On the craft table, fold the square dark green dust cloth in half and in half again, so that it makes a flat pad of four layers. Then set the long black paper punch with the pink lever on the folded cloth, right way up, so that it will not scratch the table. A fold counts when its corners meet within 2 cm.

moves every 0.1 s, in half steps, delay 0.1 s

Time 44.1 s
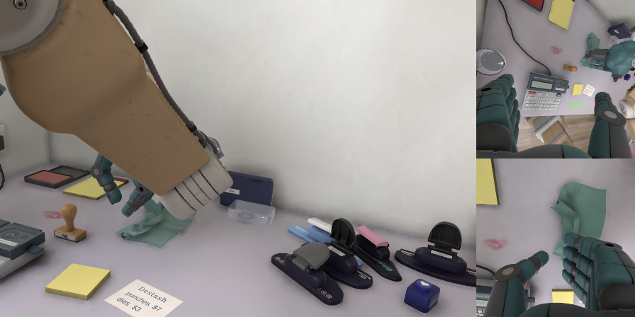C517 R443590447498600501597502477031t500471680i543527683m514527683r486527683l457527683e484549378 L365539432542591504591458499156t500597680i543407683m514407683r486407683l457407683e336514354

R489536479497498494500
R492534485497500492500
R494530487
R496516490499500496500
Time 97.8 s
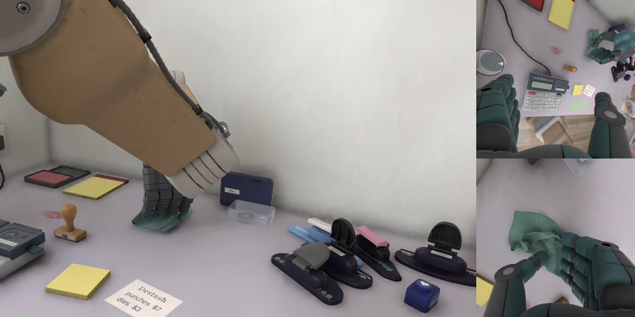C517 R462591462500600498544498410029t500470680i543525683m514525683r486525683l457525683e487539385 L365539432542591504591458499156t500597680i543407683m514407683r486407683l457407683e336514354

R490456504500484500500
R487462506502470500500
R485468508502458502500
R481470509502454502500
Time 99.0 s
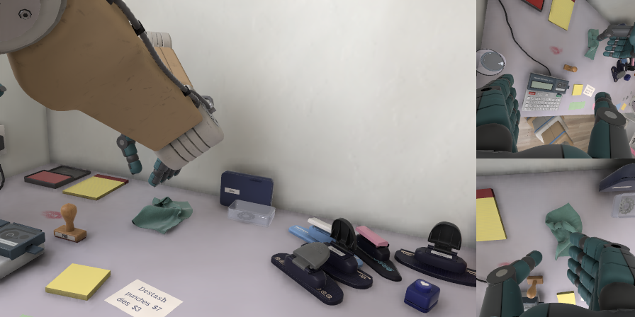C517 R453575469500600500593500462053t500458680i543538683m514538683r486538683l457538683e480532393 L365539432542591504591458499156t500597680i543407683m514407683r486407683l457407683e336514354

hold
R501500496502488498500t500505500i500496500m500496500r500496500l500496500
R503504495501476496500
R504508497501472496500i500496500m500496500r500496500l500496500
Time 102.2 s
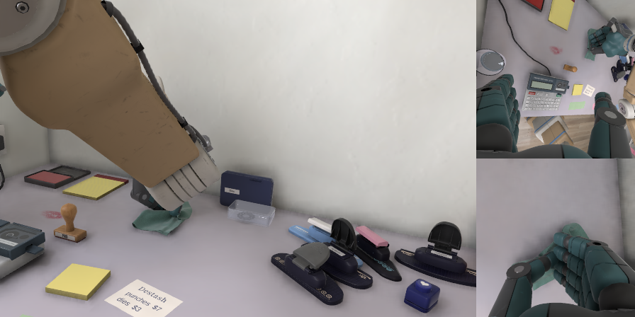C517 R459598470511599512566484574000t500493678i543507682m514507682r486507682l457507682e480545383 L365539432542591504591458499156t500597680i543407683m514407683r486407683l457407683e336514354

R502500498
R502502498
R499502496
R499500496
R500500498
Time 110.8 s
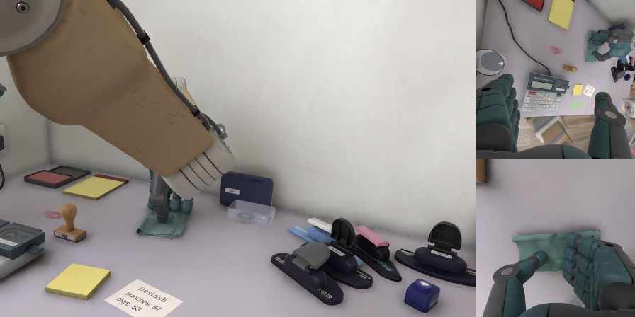C517 R464598464501600499511501599032t500470680i543528684m514528684r486528684l457528684e485541385 L365539432542591504591458499156t500597680i543407683m514407683r486407683l457407683e336514354

R499504496
R499504496
R499504496
hold
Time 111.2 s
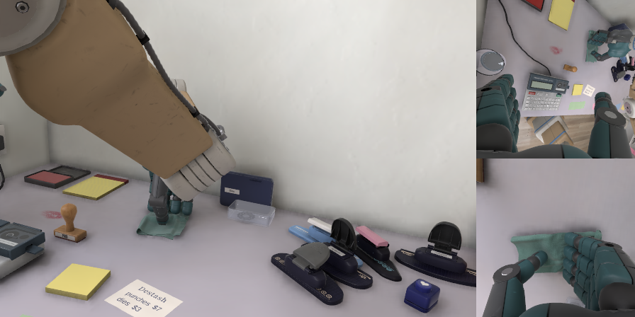C517 R463599464501600499511501599032t500470680i543527684m514527684r486527684l457527684e485541384 L365539432542591504591458499156t500597680i543407683m514407683r486407683l457407683e336514354

hold
Ri500501500l500501500
Rm500501500r500501500
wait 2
R499502496500500500500
R499502496502500500500
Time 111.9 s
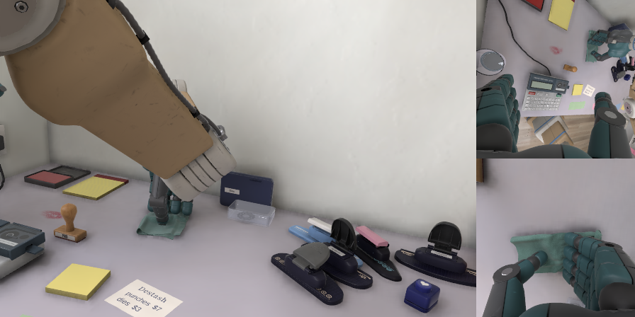C517 R463599464501600500511500599032t500470680i543527683m514527683r486527683l457527683e486541384 L365539432542591504591458499156t500597680i543407683m514407683r486407683l457407683e336514354

R499502496502500500500
R499502496i500502500
hold
Rt500499501
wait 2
Rt500504500i500496500m500496500r500496500l500496500
Rt500505500
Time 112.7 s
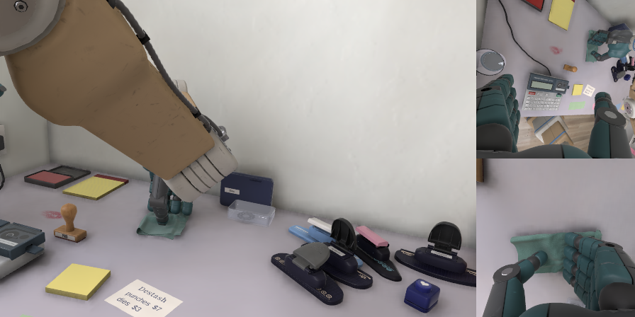C517 R463599464500600500511500599032t500470680i543528683m514528683r486528683l457528683e486541384 L365539432542591504591458499156t500597680i543407683m514407683r486407683l457407683e336514354

R499500496502500502500i500496500m500496500r500496500l500496500
Rt500504500i500496500m500496500r500496500l500496500
R501502496t500504500i500496500m500496500r500496500l500496500
Rt500504500i500496500m500496500r500496500l500496500
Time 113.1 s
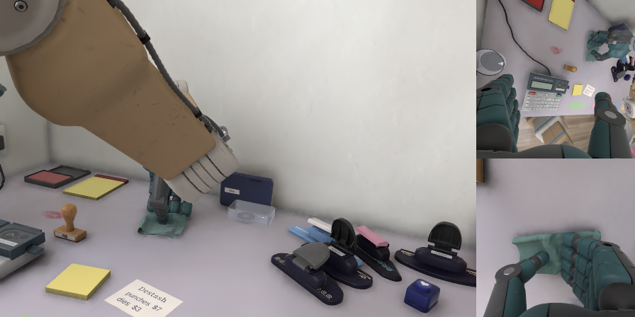C517 R463599464500600501511500599023t500474680i543523683m514523683r486523683l457523683e487542383 L365539432542591504591458499156t500597680i543407683m514407683r486407683l457407683e336514354

Rt500504500i500496500m500496500r500496500l500496500
R500502498i500496500m500496500r500496500l500496500
Rt500503500i500496500m500496500r500496500l500496500
R499502496t500503500i500496500m500496500r500496500l500496500
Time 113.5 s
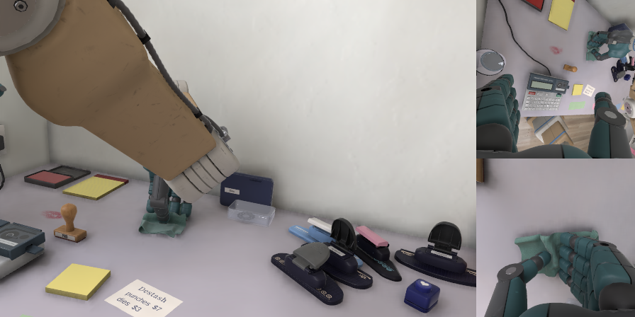C517 R463599464500600501511499599015t500478680i543518683m514518683r486518683l457518683e486541383 L365539432542591504591458499156t500597680i543407683m514407683r486407683l457407683e336514354

Ri500496500m500496500r500496500l500496500
Rt500503501i500496500m500496500r500496500l500496500
Rt500503501i500496500m500496500r500496500l500496500
Rt500503501i500496500m500496500r500496500l500496500
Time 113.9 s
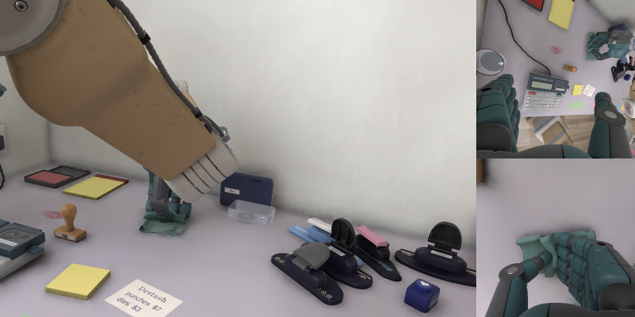C517 R463599464500600501511499599007t500480680i543513683m514513683r486513683l457513683e486542383 L365539432542591504591458499156t500597680i543407683m514407683r486407683l457407683e336514354

Rt500504500i500496500m500496500r500496500l500496500
Rt500504500i500496500m500496500r500496500l500496500
Rt500504500i500496500m500496500r500496500l500496500
Ri500496500m500496500r500496500l500496500
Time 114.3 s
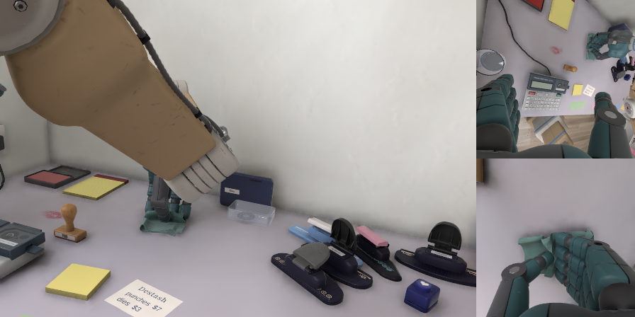C517 R463599464500600501511499599000t500484680i543509683m514509683r486509683l457509683e486542383 L365539432542591504591458499156t500597680i543407683m514407683r486407683l457407683e336514354

Rt500499500i500495500m500495500r500495500l500495500
Rt500500501i500499500m500499500r500499500l500499500
Rt500511496i500496498m500496498r500496498l500496498
Rt500521491i500492496m500492496r500492496l500492496
Rt500528485i500488494m500488494r500488494l500488494
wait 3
R501480496
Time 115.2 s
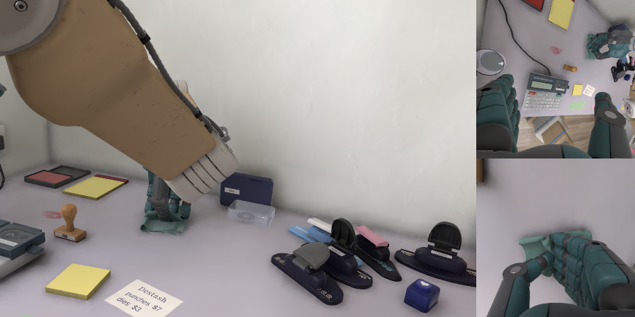C517 R463599464500600501511499599000t500485680i543506683m514507683r486507683l457506683e487542383 L365539432542591504591458499156t500597680i543407683m514407683r486407683l457407683e336514354

R499458496500502498500
R500440498
R497432496
R496432499498500500500
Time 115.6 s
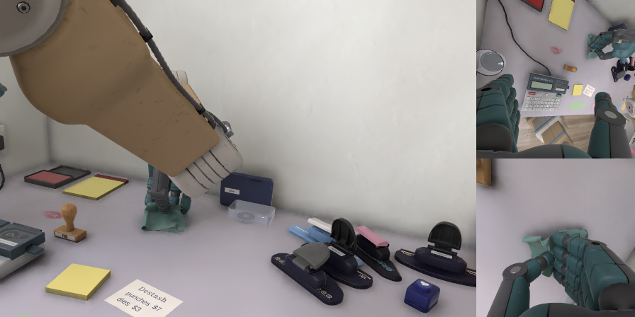C517 R464591464501600501512499599000t500485680i543506683m514507683r486507683l457506683e489538385 L365539433542591504591458499156t500597680i543407683m514407683r486407683l457407683e336514354

R492438501496504501500
R488456502492520503500
R488474502489538508500
R486482502487548508500
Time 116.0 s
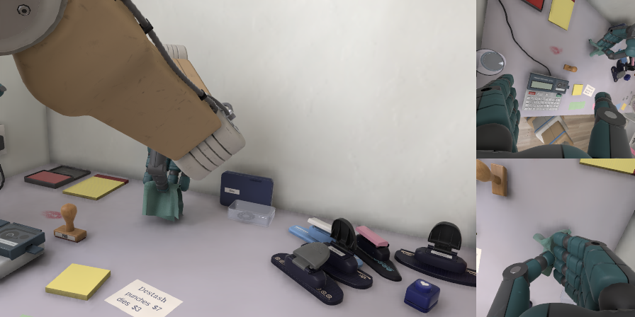C517 R461580465498600497522503598000t500485680i543506683m514507683r486506683l457506683e487533390 L365539432542591504591458499156t500597680i543407683m514407683r486407683l457407683e336514354

R486484504485550508500
R482486503487548510500
R482486503487548510500
R483486505487548508500
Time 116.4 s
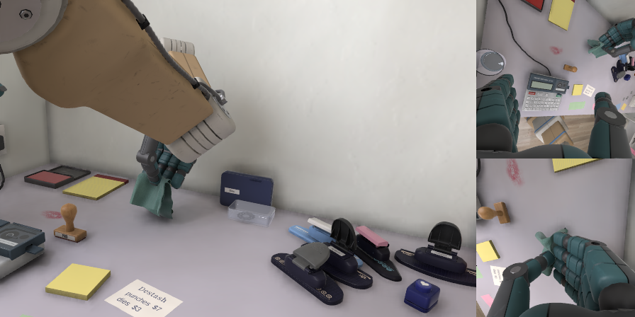C517 R458578466488599489555516582000t500485679i543506683m514506683r486506683l457506683e483528394 L365539433542591504591458499156t500597680i543407683m514407683r486407683l457407683e336514354

R483488505487548508500
R480490503489548508500
R482492501489548510500
R484492500492546515500
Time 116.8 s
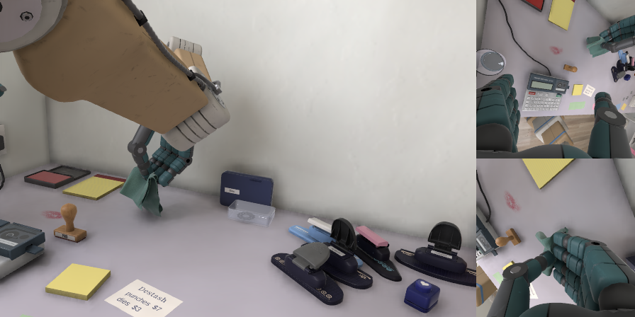C517 R454576468477596485579527555000t500485679i543506683m514506683r486506683l457506683e482526395 L365539433542591504591458499156t500597680i543407683m514407683r486407683l457407683e336514354

R486494500495546519500
R486494498497546523500
R486496498500546524500
R484498498502546524500
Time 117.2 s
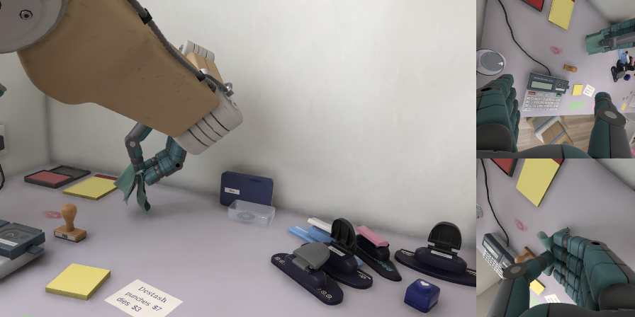C517 R450576469459591493588541523000t500485679i543506683m514506683r486506683l457506683e491528390 L365539432542591504591458499156t500597680i543407683m514407683r486407683l457407683e336514354

R484498498502544524500
R484500498500544524500
R484500500500546526500
R482500499502546526500
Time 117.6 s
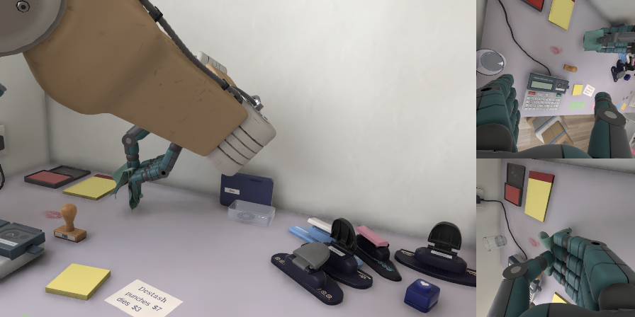C517 R446576470443581512580559490000t500485679i543506683m514506683r486506683l457506683e502532380 L365539432542591504591458499156t500597680i543407683m514407683r486407683l457407683e336514354

R484500498502544524500
R486498498501538520500
R490498498500530516500
R493496497
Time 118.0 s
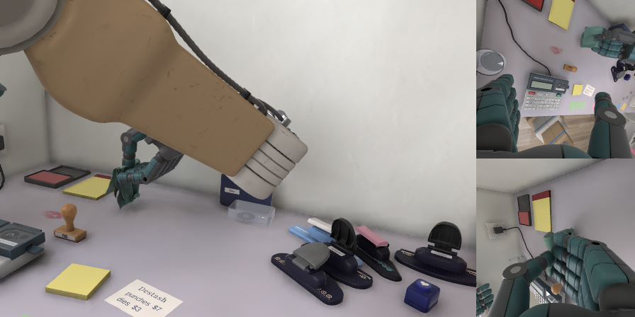C517 R443577471438573529566569471000t500485679i543506683m514506683r486506683l457506683e510535371 L365539432542591504591458499156t500597680i543407683m514407683r486407683l457407683e336514354

R497496496500504502500
hold
hold
hold
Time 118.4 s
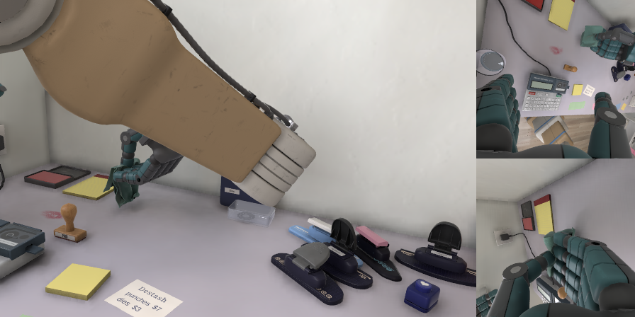C517 R442577471437571532564570468000t500485679i543506683m514506683r486506683l457506683e510536371 L365539433542591504591458499156t500597680i543407683m514407683r486407683l457407683e336514354

hold
R502498498
hold
hold
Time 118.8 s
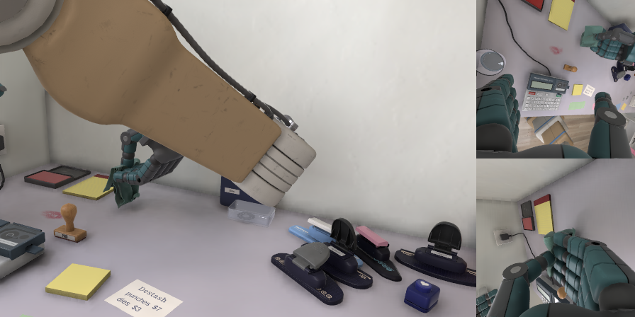C517 R443577471437571531564570468000t500485679i543506683m514506683r486506683l457506683e510536371 L365539432542591504591458499156t500597680i543407683m514407683r486407683l457407683e336514354

hold
hold
hold
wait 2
R513508490
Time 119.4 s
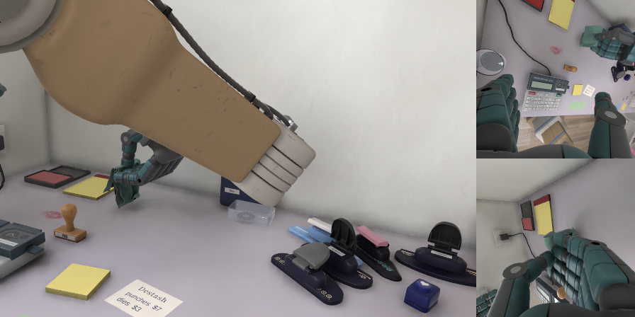C517 R443577471437571531564570468000t500485679i543506683m514506683r486506683l457506683e510536371 L365539432542591504591458499156t500597680i543407683m514407683r486407683l457407683e336514354

R526520484
R533528481
R535526480
R535528478
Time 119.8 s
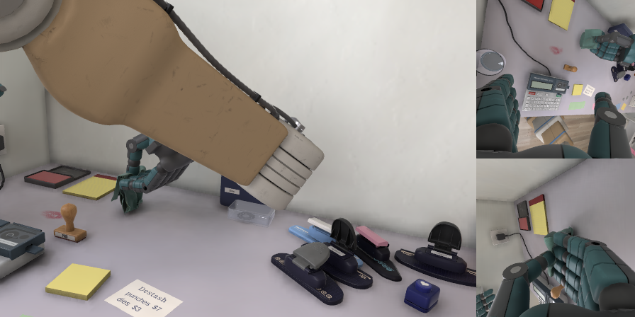C517 R448582468437571531564570468000t500485679i543506683m514506683r486506683l457506683e514536366 L365539432542591504591458499156t500597680i543407683m514407683r486407683l457407683e336514354

R533528479
R531524479
R533522481
R533520481
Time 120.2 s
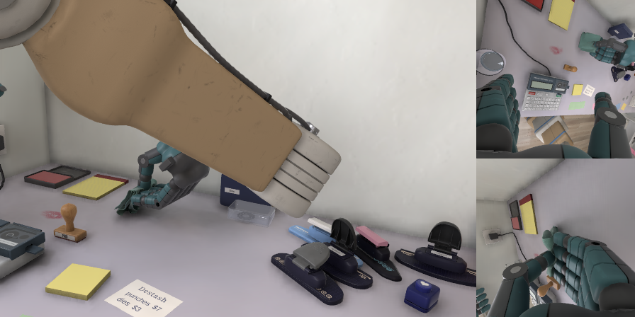C517 R455589464437571532564570468000t500485679i543506683m514506683r486506683l457506683e518535361 L365539432542591504591458499156t500597680i543407683m514407683r486407683l457407683e336514354

R532518483
R532518483
R529518481
R528518482
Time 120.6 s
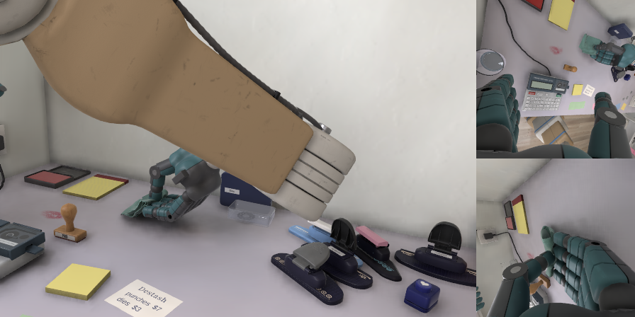C517 R463595460437571531564570468000t500485679i543506683m514506683r486506683l457506683e521535358 L365539432542591504591458499156t500597680i543407683m514407683r486407683l457407683e336514354

R524514484
R515506490
hold
hold
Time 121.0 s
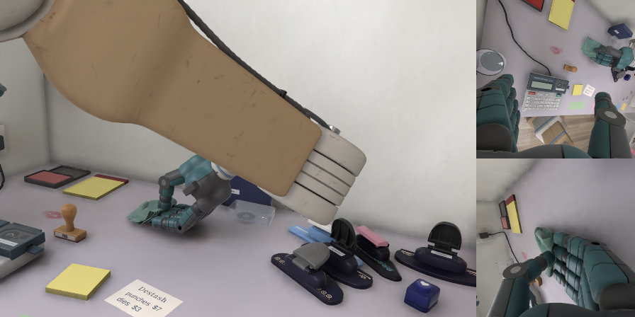C517 R467597459437571531564570468000t500485679i543506683m514506683r486506683l457506683e522535356 L365539432542591504591458499156t500597680i543407683m514407683r486407683l457407683e336514354

hold
hold
hold
R500494498
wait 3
R492476499494500489500
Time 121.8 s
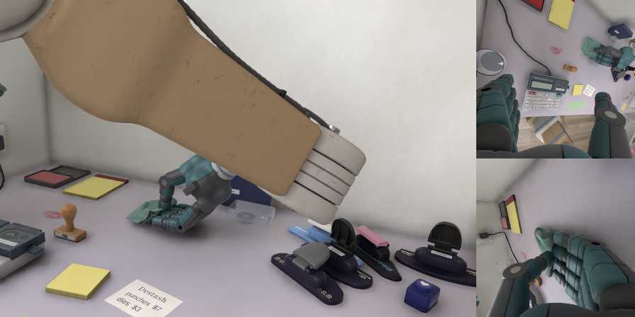C517 R467597459438572531564569468000t500485679i543506683m514506683r486506683l457506683e522535356 L365539432542591504591458499156t500597680i543407683m514407683r486407683l457407683e336514354

R486456502488500478500
R483444505486500472500
R484446502485500468500
R488448504485500466500
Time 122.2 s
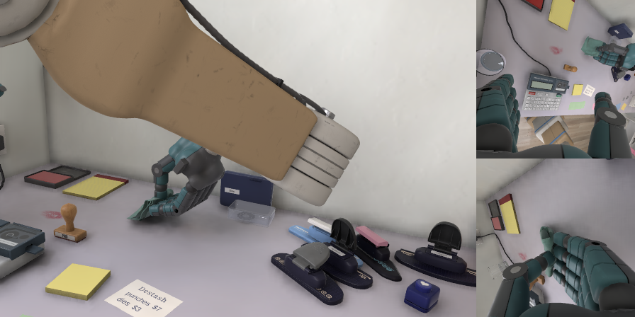C517 R464587460455587522577550461000t500485679i543506683m514507683r486507683l457506683e520530364 L365539432542591504591458499156t500597680i543407683m514407683r486407683l457407683e336514354

R492450503483500466500
R494456501482500464500
R496462499482500462500
R496466499482498460500
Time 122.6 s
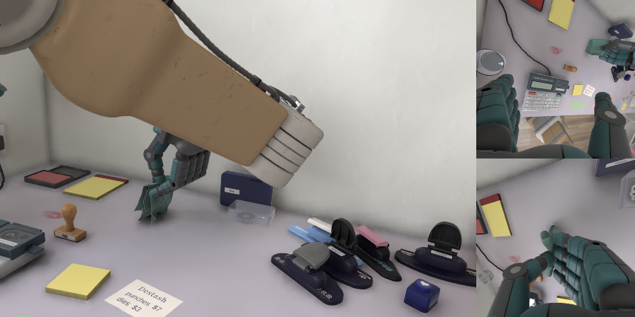C517 R464579461477597512586526456000t500486679i543506683m514507683r486507683l457506683e509531376 L365539432542591504591458499156t500597680i543407683m514407683r486407683l457407683e336514354

R494470499480498463500
R486482500483500468500
R480498501488500476500
R474512502492498485500
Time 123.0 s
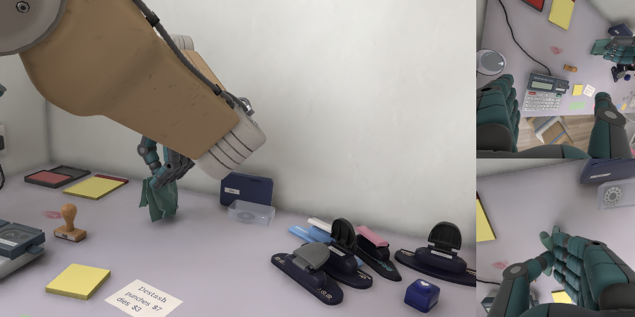C517 R462576462500600500589500454000t500486679i543507683m514507683r486507683l457506683e491534387 L365539433542591504591458499156t500597680i543407683m514407683r486407683l457407683e336514354

R470520505495498491500
R471520507499500492500
R469516509499500494500
R467512509
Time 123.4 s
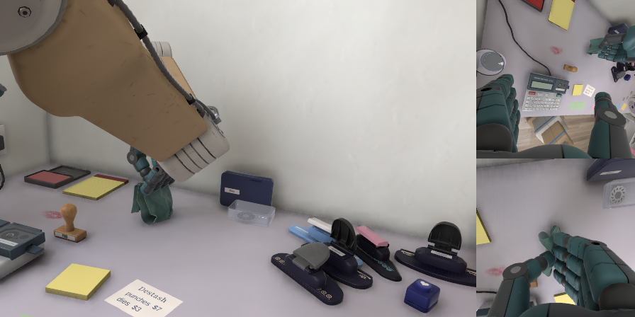C517 R455581464506600496589493455000t500486679i543507683m514507683r486507683l457506683e480536390 L365539432542591504591458499156t500597680i543407683m514407683r486407683l457407683e336514354

R467510509
R467508509
R467508509
R467506509
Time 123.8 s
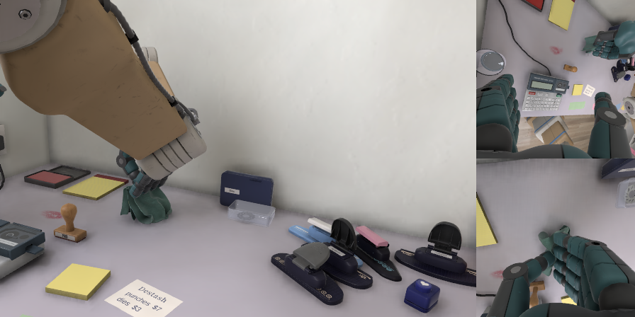C517 R449584467506600496589493455000t500486679i543507683m514507683r486507683l457506683e472537392 L365539432542591504591458499156t500597680i543407683m514407683r486407683l457407683e336514354

R473504506
R484500502
hold
R499496496
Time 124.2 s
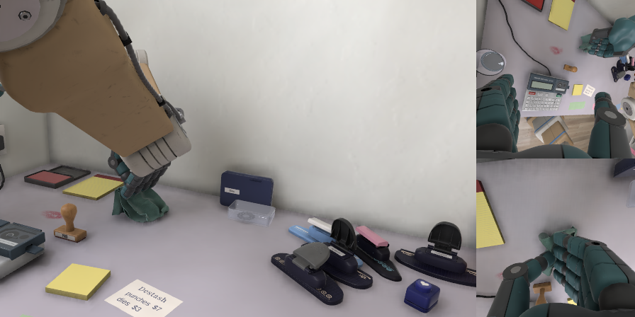C517 R445585468506600496589493455000t500486679i543507683m514507683r486507683l457506683e468537393 L365539433542591504591458499156t500597680i543407683m514407683r486407683l457407683e336514354

hold
hold
hold
hold
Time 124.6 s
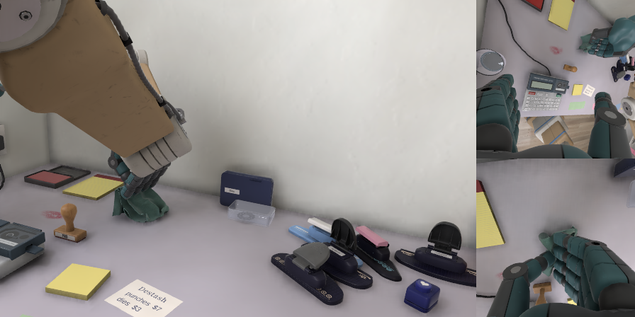C517 R445585468506600497589493455000t500486679i543507683m514507683r486507683l457506683e468537393 L365539432542591504591458499156t500597680i543407683m514407683r486407683l457407683e336514354

hold
hold
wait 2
R507488493506500511500
R513484490512500524500
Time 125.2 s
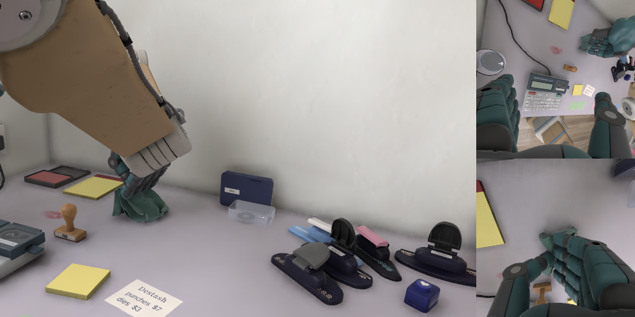C517 R445585468503600498589497455000t500486679i543507683m514507683r486507683l457506683e471537392 L365539433542591504591458499156t500597680i543407683m514407683r486407683l457407683e336514354

R521486489514500526500
R520494487512500524500
R520502487509500521500
R521506489507500517500
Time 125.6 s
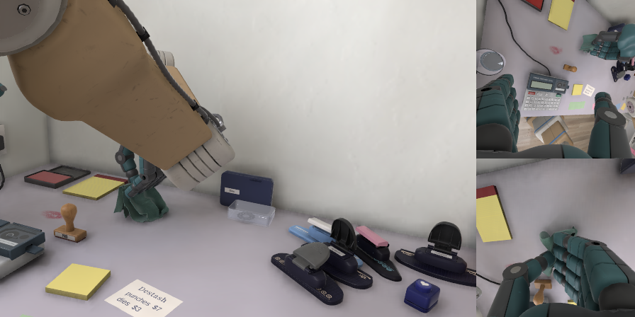C517 R449584466486599507588516456000t500486679i543506683m514507683r486507683l457506683e488539385 L366539432542591504591458499156t500597680i543407683m514407683r486407683l457407683e336514354

R519508489
R519510489503500504500
R519510489
R517508489
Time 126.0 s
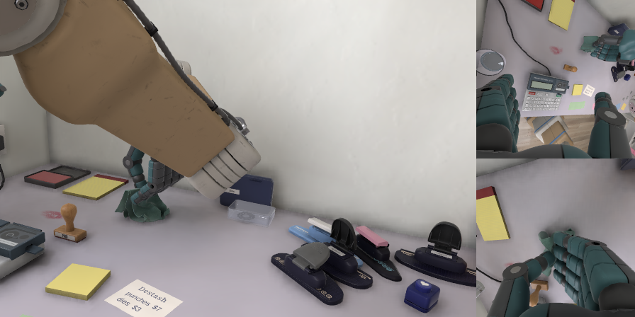C517 R453587464481598510588521457000t500486679i543506683m514507683r486507683l457506683e495539381 L365539432542591504591458499156t500597680i543407683m514407683r486407683l457407683e336514354

R509504493
hold
hold
R500494498
R500496498
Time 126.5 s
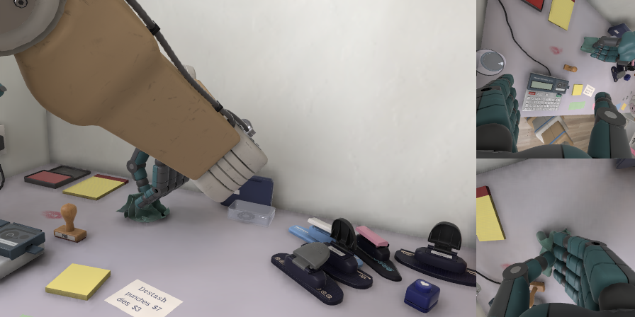C517 R455588464481598510588521457000t500486679i543506683m514507683r486507683l457506683e496539380 L365539432542591504591458499156t500597680i543407683m514407683r486407683l457407683e336514354

R500504498
R496514499498502498500
R490516502497502494500
R483512505496500490500
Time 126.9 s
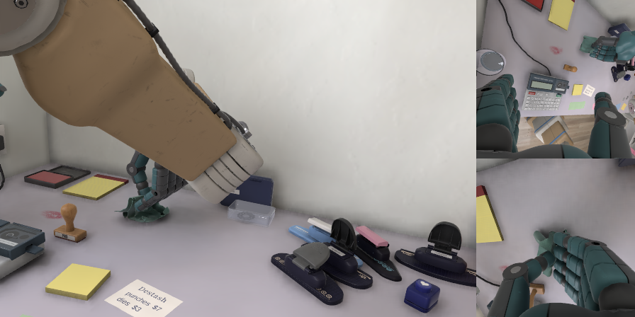C517 R454592464483598508588519456000t500486679i543506683m514507683r486507683l457506683e493540381 L365539432542591504591458499156t500597680i543407683m514407683r486407683l457407683e336514354

R479510507496500488500
R479510505494500487500
R477508506496500488500
R477506506496500490500
